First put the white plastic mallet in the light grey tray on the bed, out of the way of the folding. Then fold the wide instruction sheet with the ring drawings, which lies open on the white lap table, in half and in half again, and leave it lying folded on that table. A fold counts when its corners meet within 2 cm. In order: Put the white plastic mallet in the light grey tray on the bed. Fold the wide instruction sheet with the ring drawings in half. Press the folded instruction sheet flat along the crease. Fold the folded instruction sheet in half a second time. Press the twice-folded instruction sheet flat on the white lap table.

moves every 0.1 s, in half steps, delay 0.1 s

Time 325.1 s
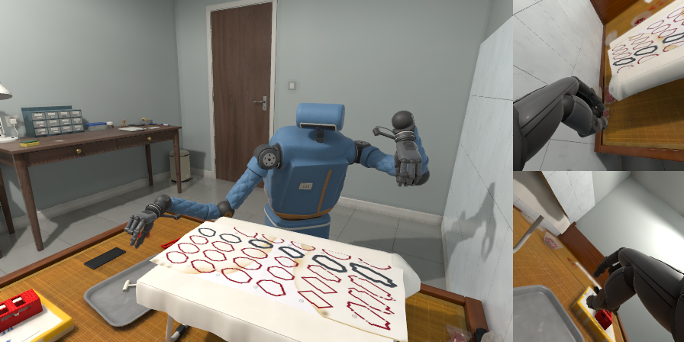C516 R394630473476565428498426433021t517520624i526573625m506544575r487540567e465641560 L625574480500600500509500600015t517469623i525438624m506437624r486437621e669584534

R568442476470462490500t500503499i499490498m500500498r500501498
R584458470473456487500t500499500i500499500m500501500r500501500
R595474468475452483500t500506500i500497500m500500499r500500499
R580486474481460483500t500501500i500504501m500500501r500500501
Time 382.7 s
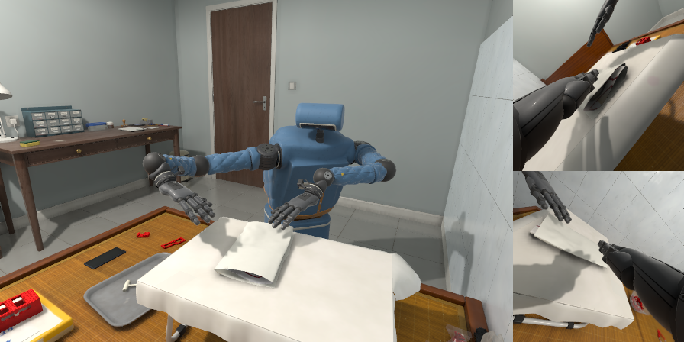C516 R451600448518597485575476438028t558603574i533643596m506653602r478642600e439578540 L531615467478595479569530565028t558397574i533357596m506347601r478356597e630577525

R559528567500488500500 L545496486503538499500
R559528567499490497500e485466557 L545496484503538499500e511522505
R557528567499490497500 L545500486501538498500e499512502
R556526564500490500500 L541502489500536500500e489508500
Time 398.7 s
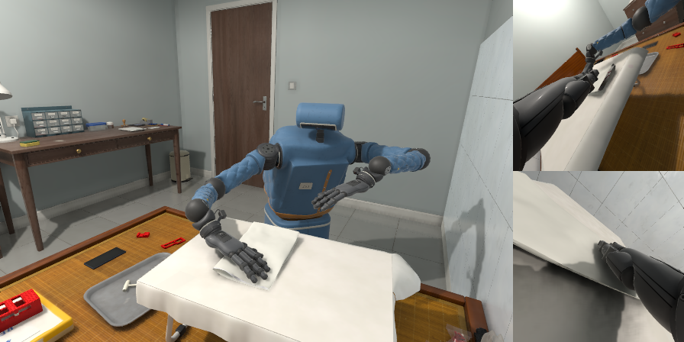C516 R490627421520597484575474440029t558603574i533643594m506654600r478644596e458597517 L571603473475596489588528539028t558397574i533357597m506347602r478356597e666567533

R501472503i500502499
R501464503i500500503m500498502
R500460504i500501501m500499500
R498452506i500498503m500501499
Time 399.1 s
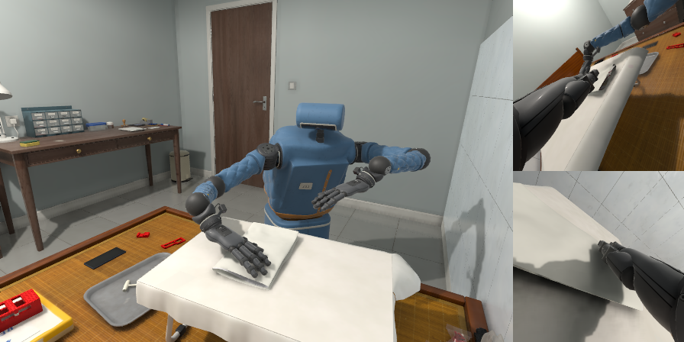C516 R490621421519597484576475439028t558603574i534644594m506651603r478644597e458594516 L571603473475596489588528539028t558397574i533357597m506347602r478356597e666567533

R494446510
R480446527497500497500
R459454546494502493500
R443462561493502491500
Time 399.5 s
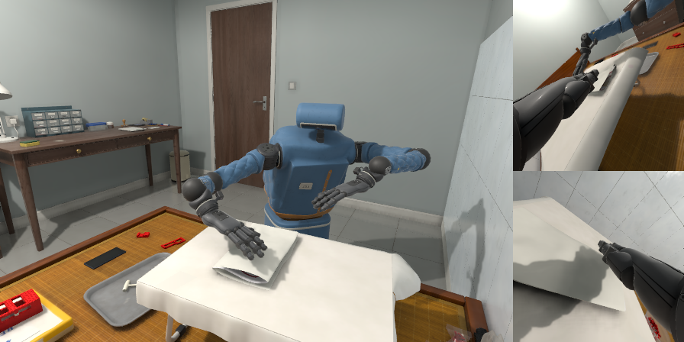C516 R486611425521596483575473440028t558603574i533643596m506653601r478644597e456591518 L571603473475596489588528539028t558397574i533357597m506347602r478356597e666567533

R437464569493502491500
R434466572491502490500 L501498503
R433466574492500488500
R434466572494500489500
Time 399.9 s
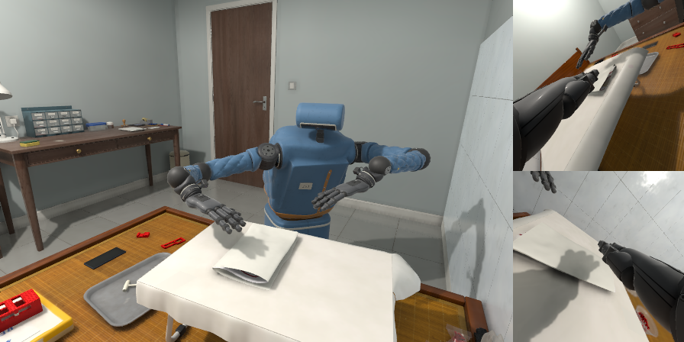C516 R472604440527593476572464440028t558603574i533643596m506653601r478644597e441586535 L571603473475596489588528539028t558397574i533357597m506347602r478356597e666567533

R435466573493502491500e468402582
R442468567493502491500e483412567
R451470556493502491500e493450549
R470480537496500494500
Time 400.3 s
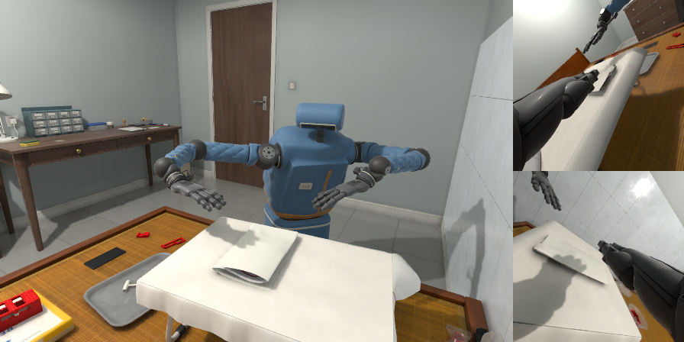C516 R457597455534589470568455442028t558603574i533643596m506653601r478644597e434563557 L571603473475596489588528539028t558397574i533357597m506347602r478356597e666567533

R488490519
R500496506 L501496503
hold
hold
hold
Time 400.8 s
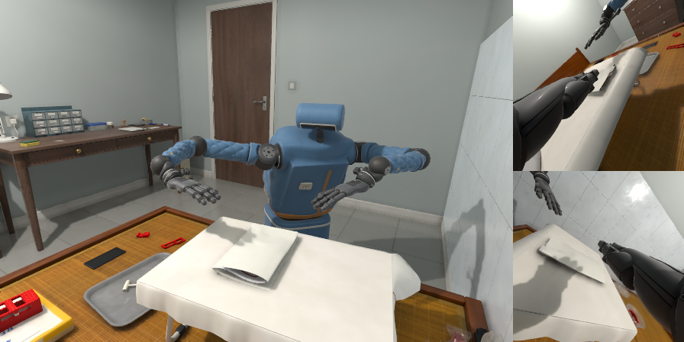C516 R456596457535589470567454442028t558603574i533643596m506653601r478644597e434562558 L570603473475596489588528539028t558397574i533357597m506347602r478356597e666567533

hold
R503496503
hold
R503496503
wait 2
R495490517 L512488513
R490480535 L524478527
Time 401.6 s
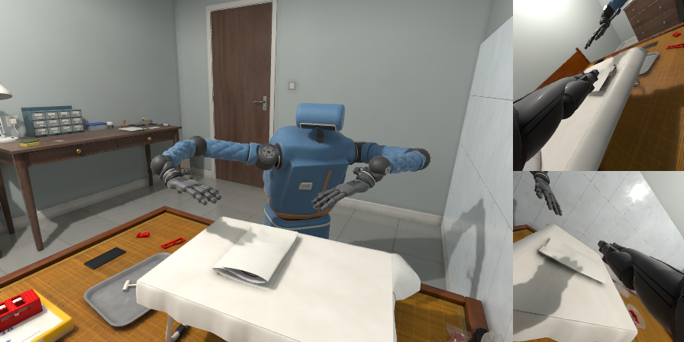C516 R455596458535589470567454442028t558603574i533643596m506653601r478644597e434561560 L572602474475596489588528539028t558397574i533357597m506347602r478356597e667567534

R484470550 L534466538
R480470554 L541464543e541482527
R482472549 L537468537e535482525
R488478539 L527476528
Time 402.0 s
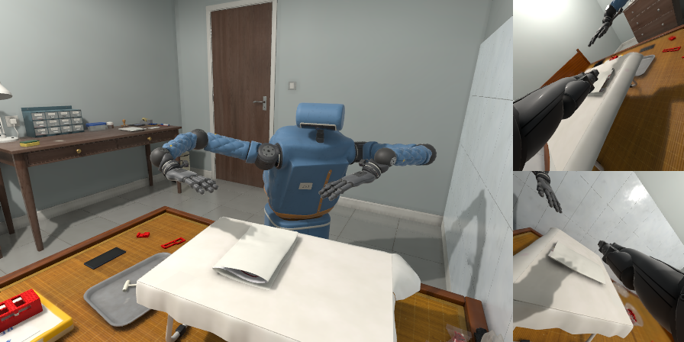C516 R451589469535589469567454442028t558603574i533643596m506653601r478644597e434555569 L579595482474596488588528539028t558397574i533357597m506347602r478356597e677562540

R493490521 L515488517
hold
L501498503
hold
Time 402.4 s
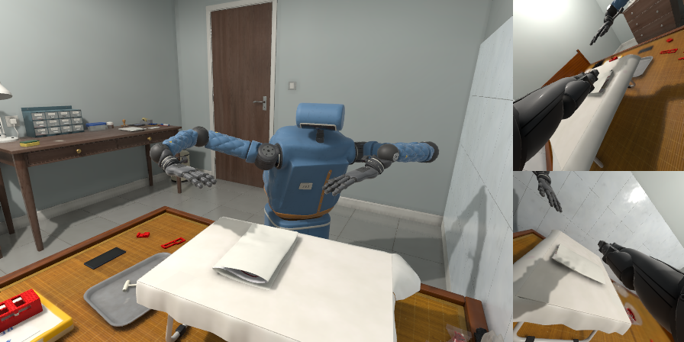C516 R450589472535589469567454442028t558603574i533643596m506653601r478644597e434553571 L581594484475596489588528539028t558397574i533357597m506347602r478356597e679562541

hold
hold
hold
hold
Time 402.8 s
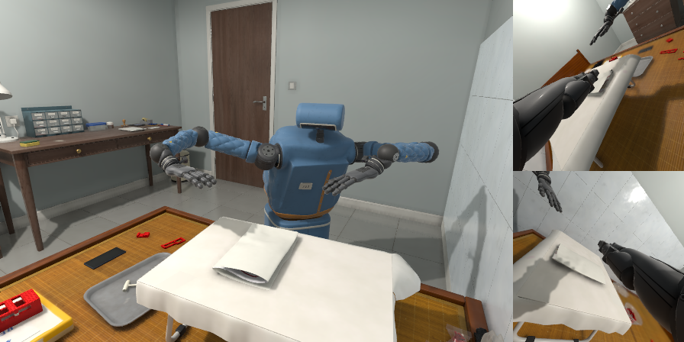C516 R451589472535589470567454442028t558603574i533643596m506653601r478644597e434553571 L581594484475596489588528539028t558397574i533357597m506347602r478356597e678562541

hold
hold
hold
hold
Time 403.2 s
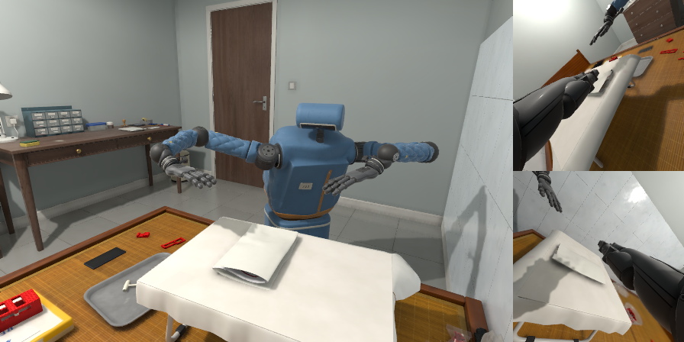C516 R451589472535589470567454442028t558603574i533643596m506653601r478644597e434553571 L581594484475596489588528539028t558397574i533357597m506347602r478356597e678562541

done
